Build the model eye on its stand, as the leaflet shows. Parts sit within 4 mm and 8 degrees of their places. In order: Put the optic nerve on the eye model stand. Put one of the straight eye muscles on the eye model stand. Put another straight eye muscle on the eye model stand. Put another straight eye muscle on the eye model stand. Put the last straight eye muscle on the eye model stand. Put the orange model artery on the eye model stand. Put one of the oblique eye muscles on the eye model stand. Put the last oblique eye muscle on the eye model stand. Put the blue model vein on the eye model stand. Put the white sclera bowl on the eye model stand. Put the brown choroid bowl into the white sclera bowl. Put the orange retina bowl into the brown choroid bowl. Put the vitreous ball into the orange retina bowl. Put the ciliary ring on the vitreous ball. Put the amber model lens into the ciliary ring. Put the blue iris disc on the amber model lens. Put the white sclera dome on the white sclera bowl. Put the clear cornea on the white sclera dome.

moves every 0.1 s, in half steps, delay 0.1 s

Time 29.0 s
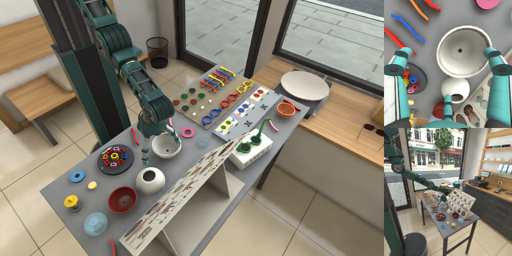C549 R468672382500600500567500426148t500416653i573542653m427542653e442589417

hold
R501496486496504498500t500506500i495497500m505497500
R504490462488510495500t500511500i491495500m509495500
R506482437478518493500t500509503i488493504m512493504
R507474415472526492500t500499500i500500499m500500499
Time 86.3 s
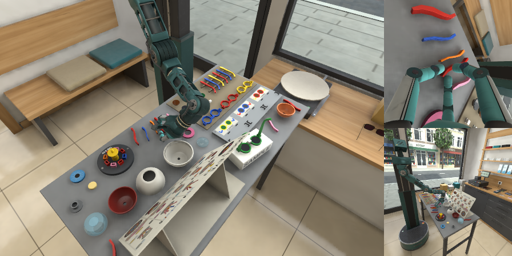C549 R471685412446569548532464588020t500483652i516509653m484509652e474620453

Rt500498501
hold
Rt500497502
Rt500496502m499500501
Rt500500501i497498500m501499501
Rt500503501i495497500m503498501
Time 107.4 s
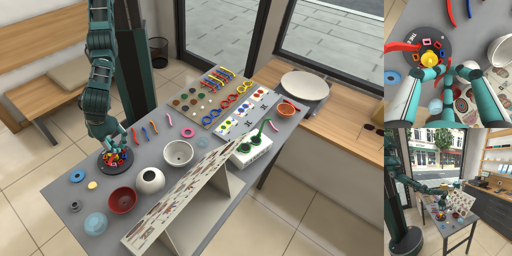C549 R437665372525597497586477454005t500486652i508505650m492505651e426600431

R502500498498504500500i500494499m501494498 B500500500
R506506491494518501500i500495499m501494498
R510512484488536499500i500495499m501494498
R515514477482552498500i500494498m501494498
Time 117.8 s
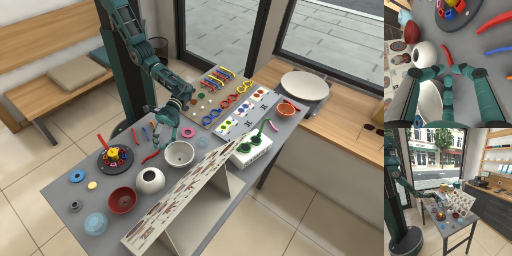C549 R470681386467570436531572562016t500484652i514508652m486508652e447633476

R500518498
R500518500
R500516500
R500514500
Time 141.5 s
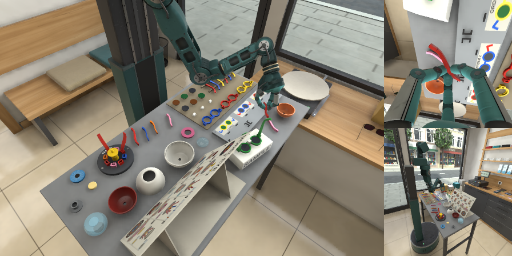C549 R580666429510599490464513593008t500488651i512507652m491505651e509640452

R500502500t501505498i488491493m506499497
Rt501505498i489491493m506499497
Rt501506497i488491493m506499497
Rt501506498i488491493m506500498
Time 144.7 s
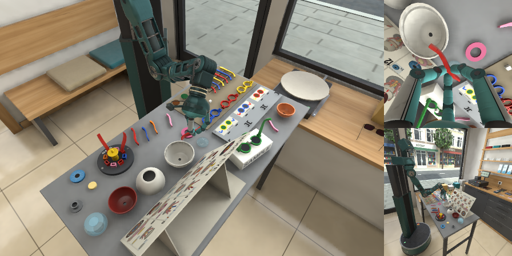C549 R505666394499599486537513592008t500488651i512507652m490505651e468640458

Rt501505498i488490492m506502498
Rt501505497i488490492m506502498
R485502503502500500500t501505497i488490492m506502498
R464506507508498500500t501505498i488490492m506502498
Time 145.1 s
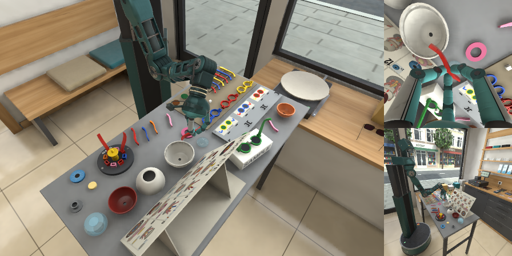C549 R503667394499599488537512592008t500488651i512507652m490506651e468640459

R438510511514498501500t501505498i488490492m506502498
R419512513518500502500t501505498i488490492m506502498
R409522513522502503500t501505497i488490492m506502498
R410530511522506505500t501505497i488490492m506502498
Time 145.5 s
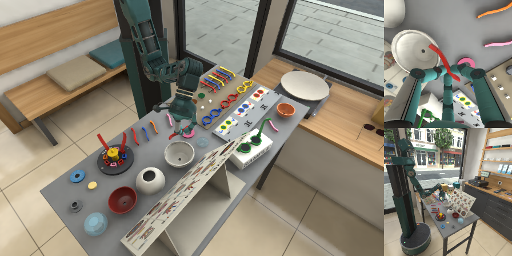C549 R488670397498600500537501593008t500488651i512507652m490506651e460642460

R425538504512506503500t501505498i488490492m506502498
R448544493500506498500t501505498i488490492m506502498
R474544486493506496500t501505498i488490492m506502498
R493540486490504498500t501505497i488490492m506502498
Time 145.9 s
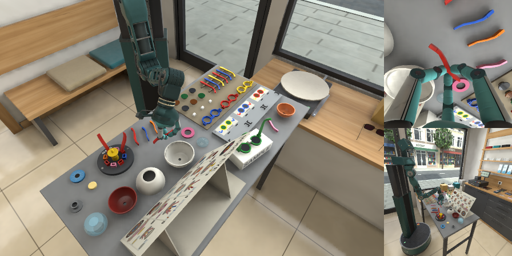C549 R476678396499600503541498591008t500488651i512507652m490506651e453644464

R502526492t501505497i488490492m506502498
R503510497496500499500t501505498i488490492m506502498
Rt501505498i488490492m506502498
Rt501505498i488490492m506502498
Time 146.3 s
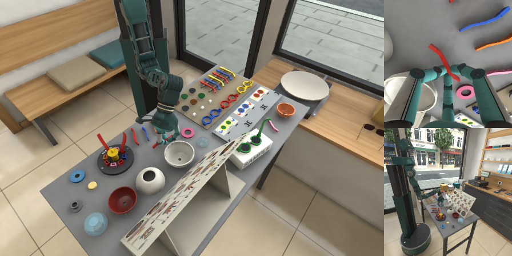C549 R477682395500600500542500591008t500488651i512507652m490506651e453645465

Rt501505498i488490492m506502498
R500506500t501505498i488490492m506502498
R502516500t501505497i488490492m506502498
R500518500t501505497i488490492m506502498
R500516500t501505497i488490492m506502498
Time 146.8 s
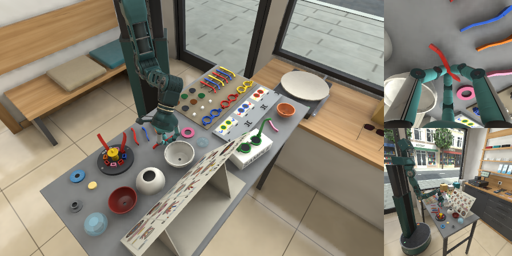C549 R477684395500600500542500591008t500488651i512507652m490506651e452645466

R500510500t501505498i488490492m506502498
R500506500t501505498i488490492m506502498
R500504500t501505498i488490492m506502498
Rt501505498i488490492m506502498
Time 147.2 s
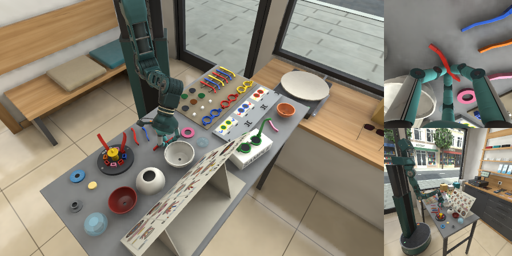C549 R477686395500600500542500591008t500488651i512507652m490506651e452645466

Rt501505497i488490492m506502498
Rt501505497i488490492m506502498
Rt501505498i489491493m505501498
Rt500502499i495496497m502501499
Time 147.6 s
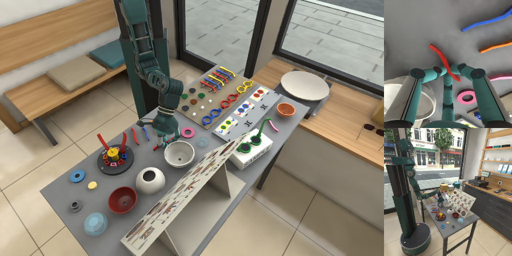C549 R477686395500600500542500591008t500488651i512507652m490506651e452645466

Rt500500501i501500500m499500500
Rt500499500
Rt500498500i501500500m498501500
Rt500497499i501501499m498501500
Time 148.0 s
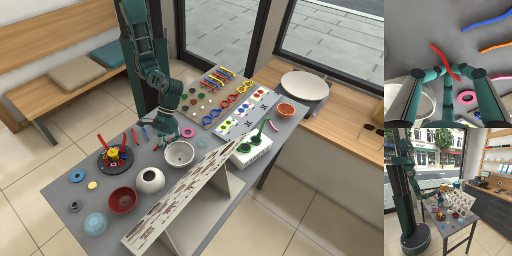C549 R477686395500600500542500591011t500487652i514508653m490506651e452645466

Rt500497500m497501500
hold
Rm498501500
Rt500498501i501500501m498501501
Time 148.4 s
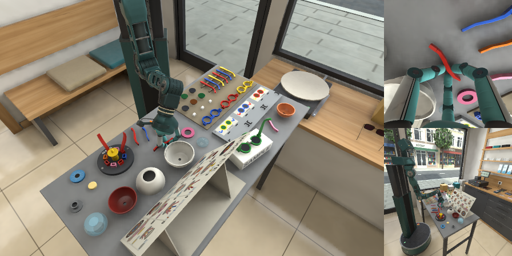C549 R477686395500600500542500591019t500483652i516509653m485509652e452645466

Rm498501501
Rm498501501
Rt500499500
hold
R500492500
R500482500
R497472505495502503500
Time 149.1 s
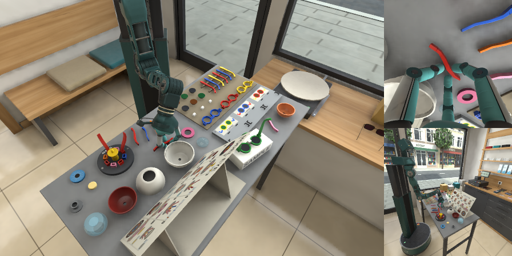C549 R477684395500600500542500591019t500482652i516509653m485509652e452645466

R494466517488504508500
R499472522474508517500
R510480521457510528500
R519486516448510534500
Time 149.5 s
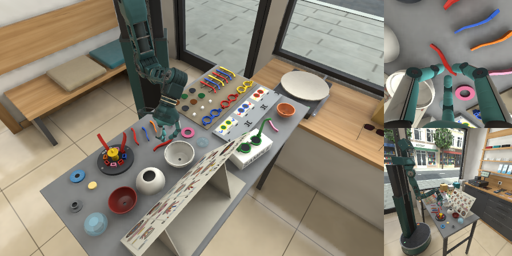C549 R477678398487597481545523586019t500482652i516509653m485509652e451646472

R521490515444510533500
R518496512447508529500
R514500509452506524500
R509510506464504517500
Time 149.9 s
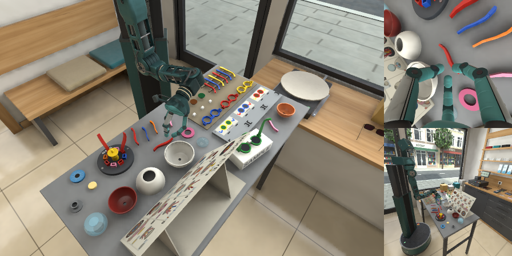C549 R480677400466578447540563566019t500482652i516509653m485509652e451646477

R505522505477502511500
R502522502489500506500
hold
hold
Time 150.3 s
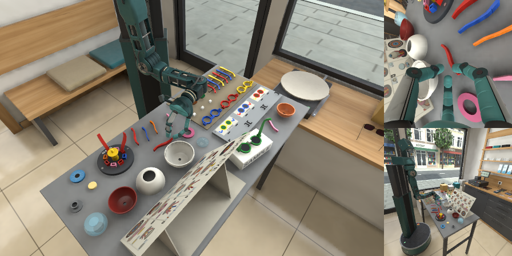C549 R481680400462569439537572558019t500482652i516509653m485509652e452646477

hold
R500508500
R500516500
R500520500
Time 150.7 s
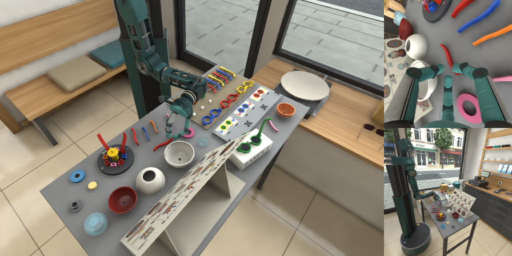C549 R481682400462569439537572559019t500482652i516509653m485509652e452646477

R500520500
R500518500
R500514500
R500510500
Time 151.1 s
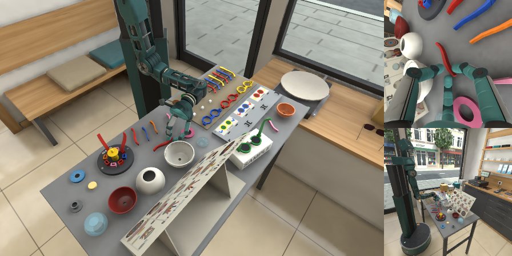C549 R481685400462569439537572559019t500482652i515509652m485509652e452646477

R500506500
hold
Ri502501501m499501501
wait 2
Rt500504501i497498501m503498501
Rt500504500
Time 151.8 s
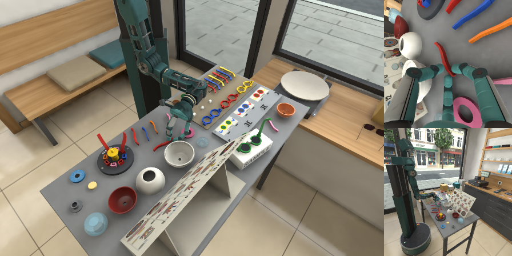C549 R481686400462569439537572559018t500482652i515508652m485508652e452646477

Rt500505500i496498500m504498500
Rt500506500i496497500m504497500
Ri496498500m504498500
R498502500t500505500i501500500m499500500
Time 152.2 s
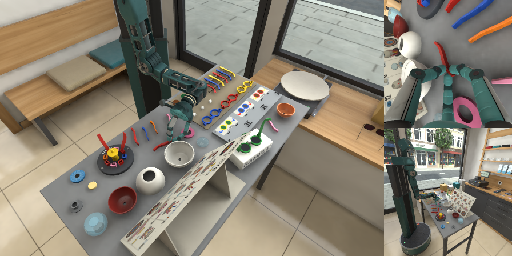C549 R481686400462569439537572559006t500489653i510506653m490506653e452646477

Rt500505500
Rt500502499i496498498m504498498
Rt500504497i491495496m509495496
hold
R500498500t500505497i491495496m509495496
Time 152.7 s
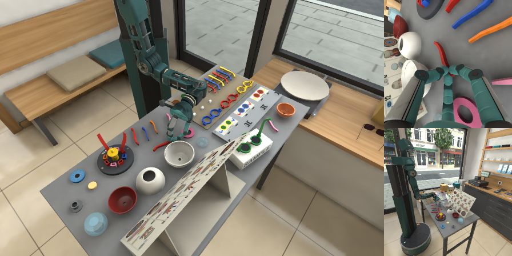C549 R481686400462569439537572559002t500492652i509505652m491505652e452646477

R500488500t500506497i491495495m510495495
R498476500i489494494m511494494
R498466500t500505497i488494493m512493493
R500470500t500504498i488494493
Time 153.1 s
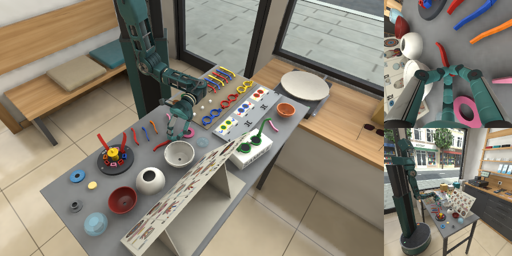C549 R480683400462570439537572559000t500495651i509505652m491505652e452646477

R500486500500502500500i488494493
Rt500503499i487494493m513494493
Ri487494492m513494492
Ri487494493m512494493
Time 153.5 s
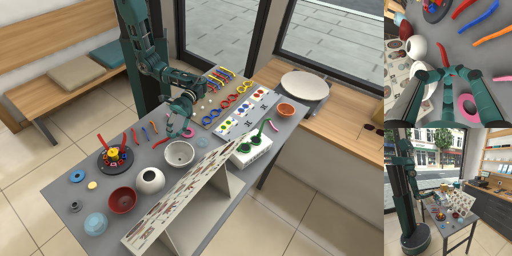C549 R480680400461570440538572559000t500495651i508505652m492505652e452646477

R501496496507504504500i488495493m512495493
R501490488520512511500i488495493m512495493
R500486482537518518500i487495493m513495493
R500484482553520520500t500502498i487495492m513495492
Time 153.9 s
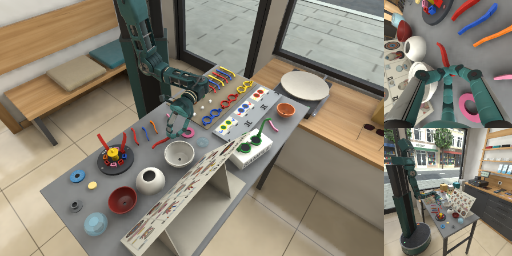C549 R480678399452574453537565566000t500495651i508505652m492505652e459645472

R497482485566520516500i487495493m513495493
R495478487574516510500i487495493m513495493
R490476481575518504500t500502499i487495493m513495493
R482476470574524500500i487496493m513496493
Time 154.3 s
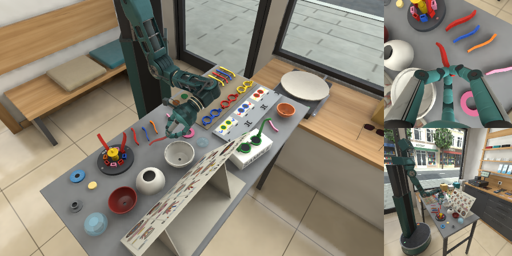C549 R479674397442581503544529585000t500495650i508505652m492505652e472637455

R474474460566532496500i487496493m513496493
R465472454553538493500i487496493m513496493
R457470454541542492500i487496493m513496493
R452466459533542489500i487496492m514496492
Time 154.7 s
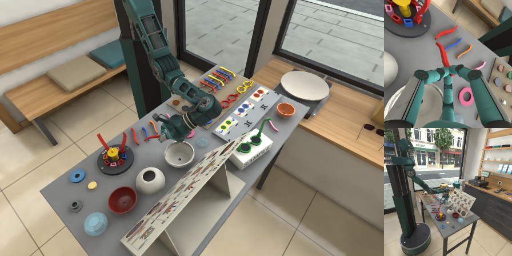C549 R473669390451574546563495577000t500495650i508505652m492505652e476620429

R448462464528542486500i486496492m514496492
R442458467524546474500t500501500i486496493m514496493
R435454468521552461500i486496493m514496493
R434472465511548447500i486496493m514496493
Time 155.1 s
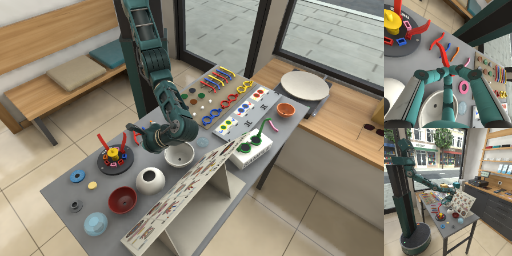C549 R462660383482567572582469549000t500494651i508505652m492505652e464600409

R437494460499536436500i486496492m514496492
R440508448482518433500i486496492m514496492
R444510437467502436500i486496492m514496492
R446494439459492452500i486496492m514496492
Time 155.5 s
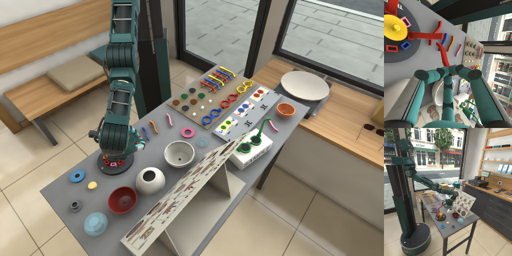C549 R449659371532567567563432537000t500494651i508505652m492505652e442597404

R448472448459488471500i486496492m514496492
R456474466466488487500t500505497i489494493m511494493
R467492483477492495500i489494494m511494494
R480502496488496497500t500503498
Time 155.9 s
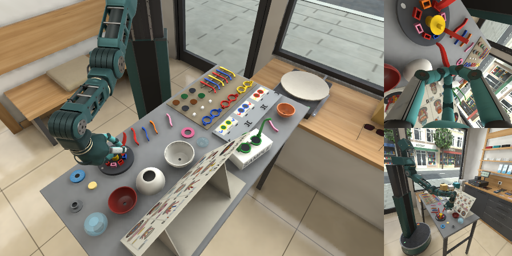C549 R439655363538577552550436558000t500497649i508505652m492505652e434604408

R494502499
Ri488494493
Rt500501500m512494493
R500500500i488494493m512494493
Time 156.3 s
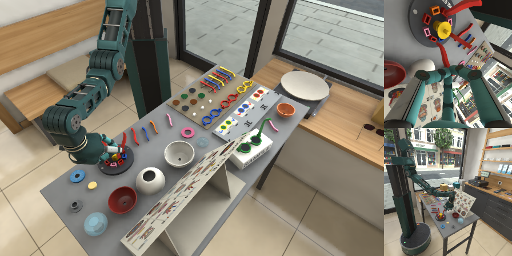C549 R439656362538577551549437560000t500498649i508505652m492505652e434605409

R500508500t500501500i488494493m512494493
R500520500i488494493m512494493
R500526500t500500499i488494493m512494493
R500524500i488494493m512495493
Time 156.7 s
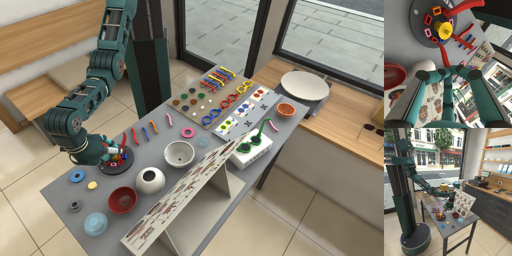C549 R439659362538577551549437560000t500498649i509505652m492505652e434605409

R500518500t500499500i487494493m512495493
R500514500t500500501i487495493m512495493
R500510500i487495493m512495493
R500510500i487495493m513495493
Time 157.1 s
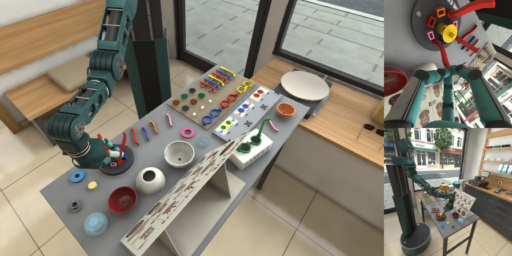C549 R439663362538577551549437560000t500497650i508505652m492505652e434605409

R500510500i487495493m513495493
R500512500i487495493m513495493
R500510498i487495493m513495493
R500510500i487495493m513495493
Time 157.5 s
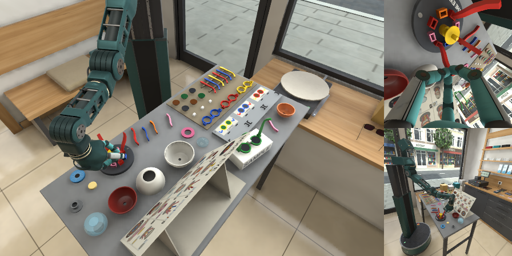C549 R439665362538577551549437560000t500497650i508505652m492505652e434605409

R500506500i487495493m513495493
Ri487495493m513495493
Ri486495493m513496493
Ri486495493m513496493
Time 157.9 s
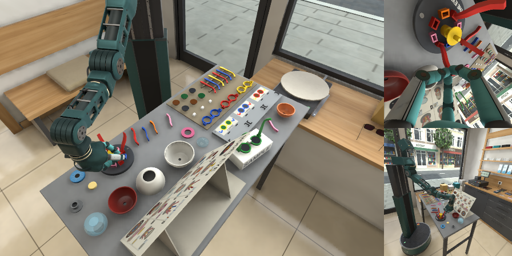C549 R439665362538577551550437560000t500497650i508505652m492505652e434605409

Ri488496494m512496494
Ri495498498m505498498
Ri501500500m499500500
Rt500499500
Rt500497500i501501499m499501499
Rt500496500i502501499m499501499
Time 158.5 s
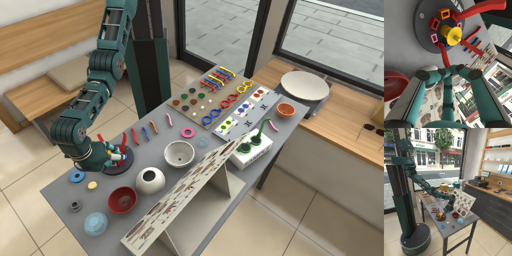C549 R439666362538577551550437560002t500496650i510506653m490506653e434605409

Rt500494501i504502500m496502500
R500500500t500491502i506503500m494504500
Rt500491502i504502500m496502500
hold
